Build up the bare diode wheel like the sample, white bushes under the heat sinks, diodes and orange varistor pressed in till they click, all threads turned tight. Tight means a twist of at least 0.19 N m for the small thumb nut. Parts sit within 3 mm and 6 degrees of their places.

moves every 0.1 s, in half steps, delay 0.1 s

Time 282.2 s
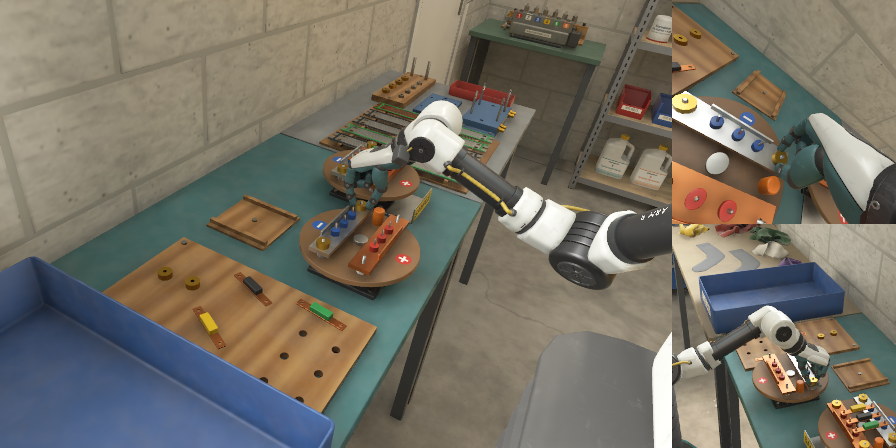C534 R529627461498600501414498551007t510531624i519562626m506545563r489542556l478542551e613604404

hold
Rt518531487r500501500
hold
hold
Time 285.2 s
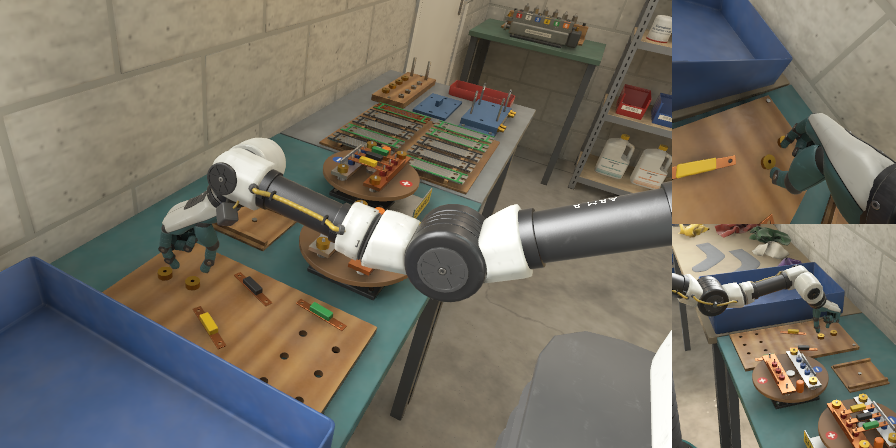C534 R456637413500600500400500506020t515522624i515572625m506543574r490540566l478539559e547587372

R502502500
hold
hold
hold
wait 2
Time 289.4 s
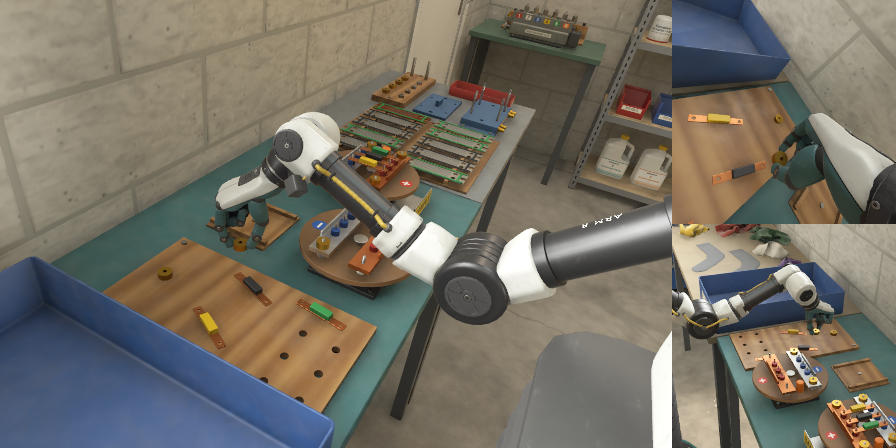C534 R478626421500600501400500496010t516528624i516563625m506544566r490542559l478541553e562600378

R601468544500486498500t501510498l500501498
R601472544500486498500r499501498
R603476544500486500500m500501499
R601478544498488500500
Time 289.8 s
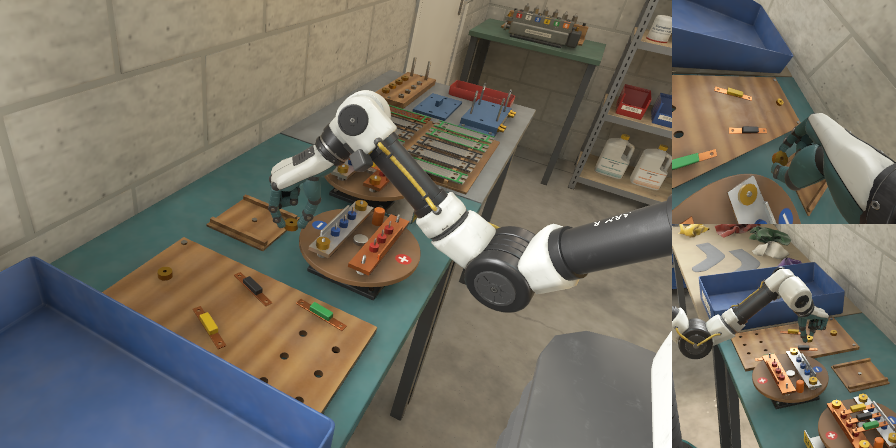C534 R496621429500600501401500488010t516529624i515563625m506544564r490543557l478542551e578604390

R601478544498488498500
R601480544498488498500
R601486544500486500500t500508498i501492498
R601490544500486500500t500509498i501491498
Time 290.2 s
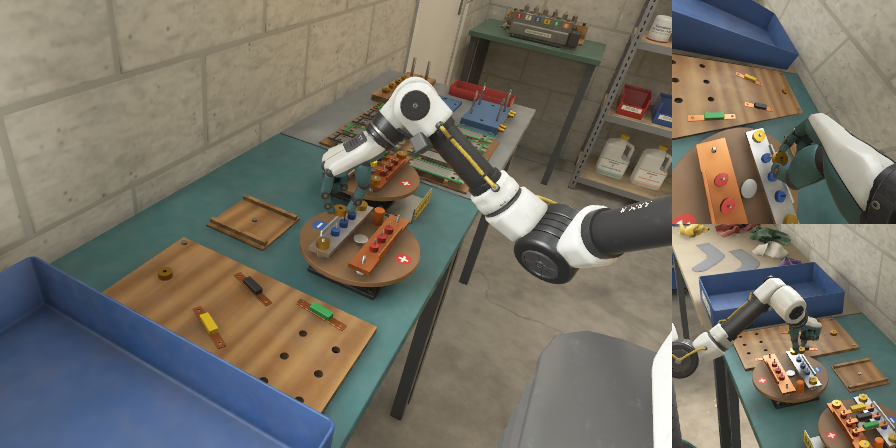C534 R517617439500600501402500479010t516529624i515563625m506545563r489543556l478542551e602601406

R599496543500488500500t500508498i501492498
R589502537498490500500t500507498i501493498
R571508528498492500500t501506498i501494498m500500501
R545514519500494500500t500504499i500496499m500499502r500499502l501499502
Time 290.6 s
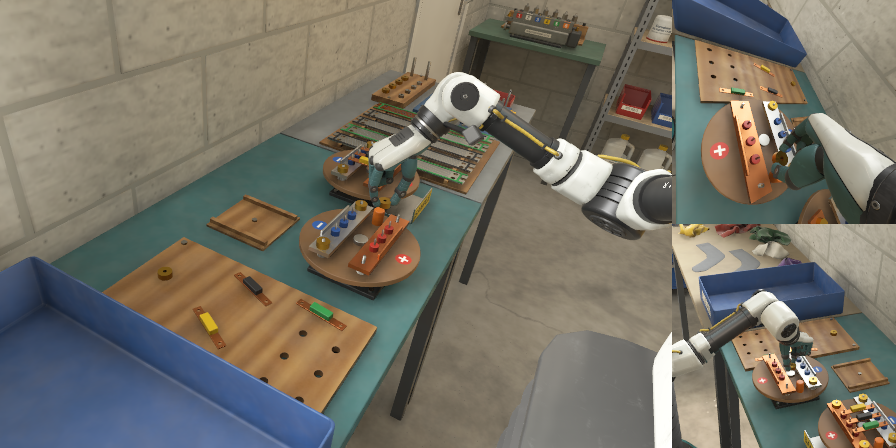C534 R540617449500600501405500469010t515529624i515563625m506545563r489543556l478542551e628585418

R522516510m500499503r500499503
R506514501m500499503l501499503
Ri501495499r500500502
hold
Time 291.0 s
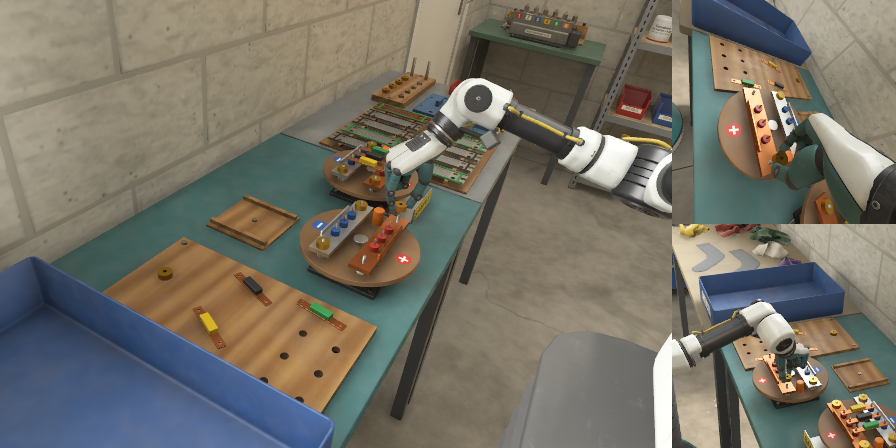C534 R547620452500600501406500466010t515529624i515564626m507544566r490542559l478541553e635579420

R500498498
hold
hold
hold
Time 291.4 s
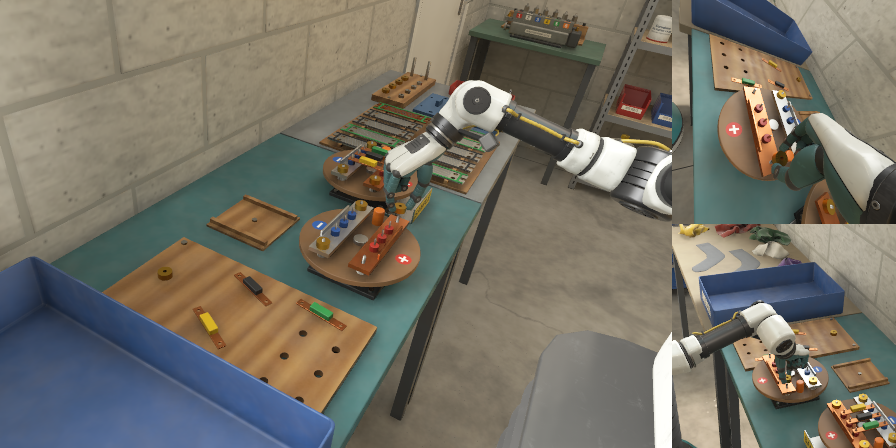C534 R546621452500600501406500466010t515528624i515564626m507544566r490542560l479541554e635580419

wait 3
R500498498
R502504498
R502506498
R501506496
R499504496
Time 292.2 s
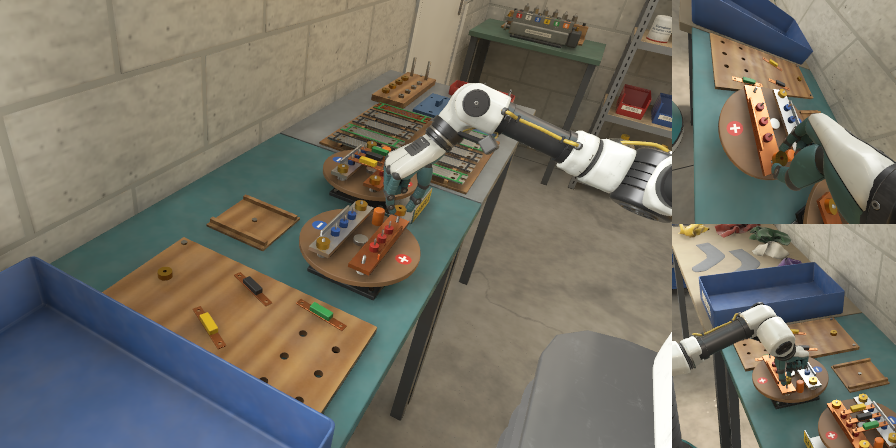C534 R547622452500600501406500466010t515528624i515564626m507544566r490542560l479541554e635580419

R500502498
R500502498
R500504498
R500508498
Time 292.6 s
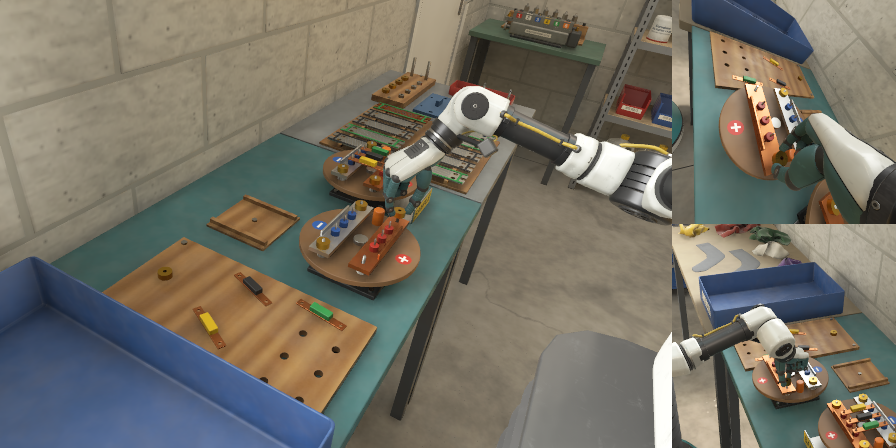C534 R547623452500600500406500466010t515528624i515564626m507544566r490542560l479541554e635581419

R500508498
R500506498
R500506498
R500506498
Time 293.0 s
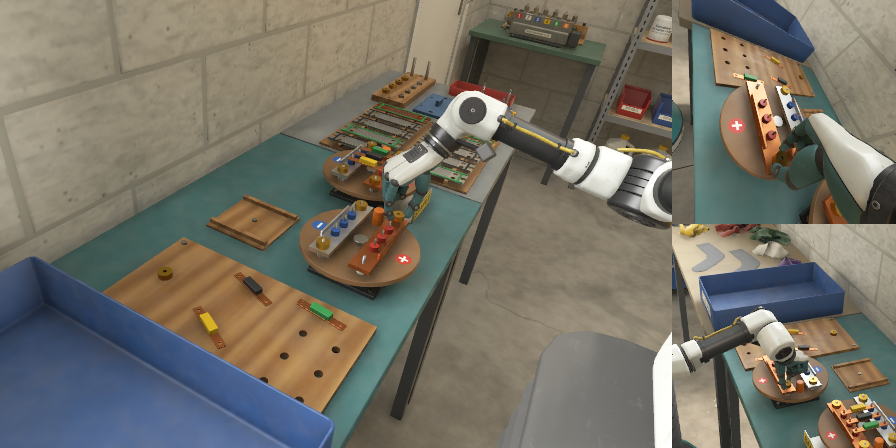C534 R547626452500600501406500466010t515528624i515564626m507544566r490542560l479541554e634582418

hold
R500500498
Rt501506499i500495499m500500501
Rt501504499i500496499
R500496498t501506499i500494499
Rr500500499
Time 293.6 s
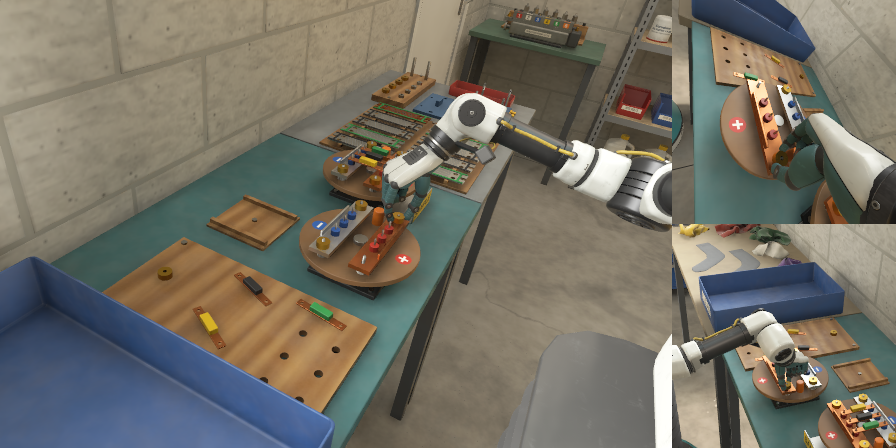C534 R547626452500600501406500466010t516528624i515563626m507544567r490542560l479541554e634583418

R500498498m500500499l500500499
Ri501494498
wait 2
R498498498t500504499i500497499
Rt500501500i500499500
R493498485t500498500i500502500
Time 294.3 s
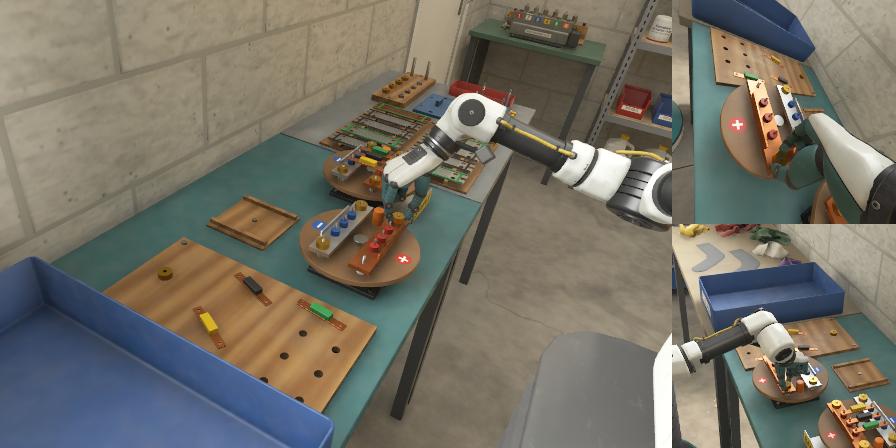C534 R547626452500600501406500466010t516528624i515563625m507544566r490542559l478541553e634583418

R488498474t500496500i500504500
R482498471t500496500i499507500m500500501r500500501l500500501
R477498478t500498499m500501503r500500502l501498503
R473496487i500503500m500501504r500501503
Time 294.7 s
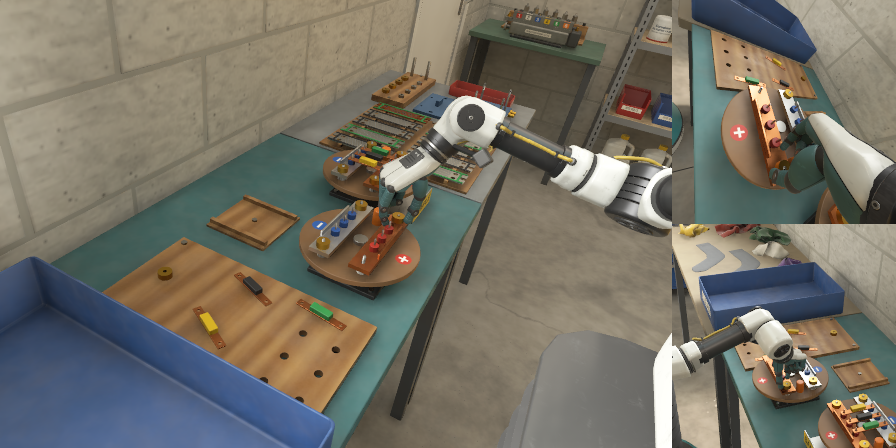C534 R544627448500600500406500466020t516521625i515569625m507544567r490542559l478541554e634585417

R471496498t499502499m500501504r500501503l501499503
R475498509i500499500r500500502
R479498517t495507500i500499500m499500502r500500502l500500502
R486496523t492507500m499500502l500500502
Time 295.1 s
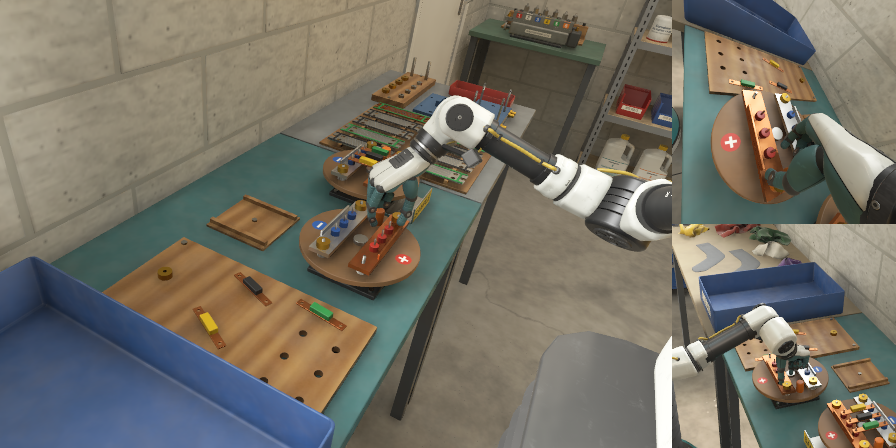C534 R540626447500600500406500467025t523518624i515570625m507545571r490542563l479539557e627591414

R494498528t488508499m500500502r500499501
R505498532502498500500t487505499r500499501
R514498528t484497500m500499501
R524500516t487492501m500499501r500499501
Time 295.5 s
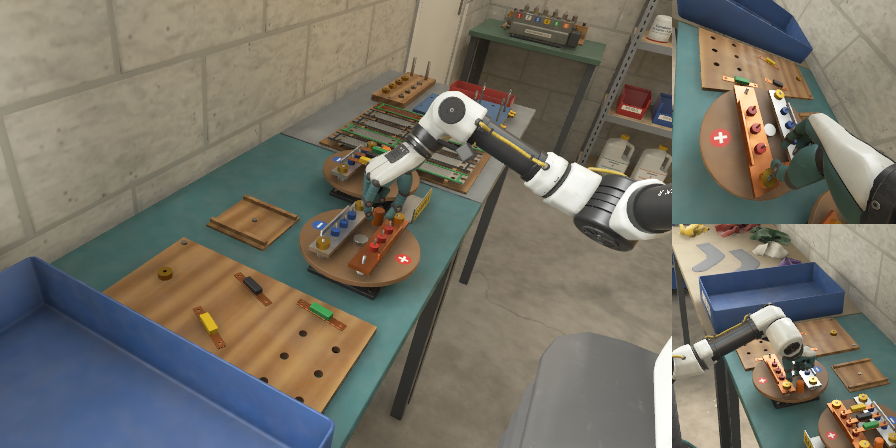C534 R538626452500600500406500467009t518534622i515570625m506544573r490541564l479539559e623591415

R529500504t491488502
R529498490t497489502r500499501
R521494481t504495501
R509496476t507501501
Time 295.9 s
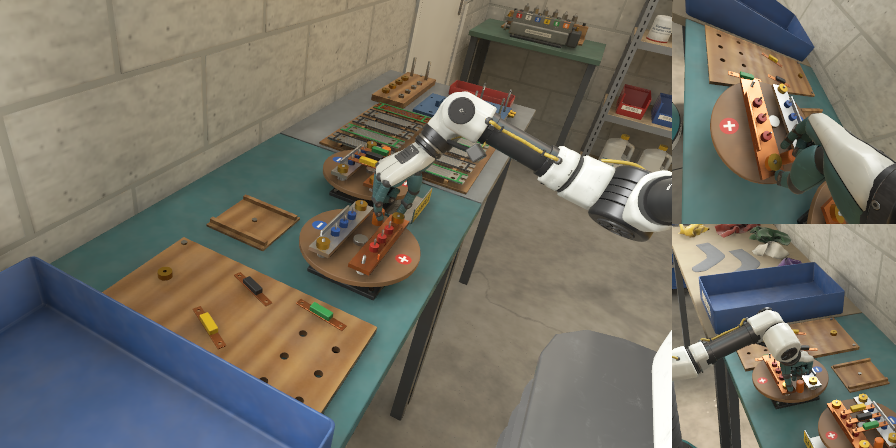C534 R544627453500600500406500466020t507522624i515570625m506543574r490540566l479539559e628588416

R501496473t507503500
R491498475t507505500
R483496479t506507499
R477496486t505509499
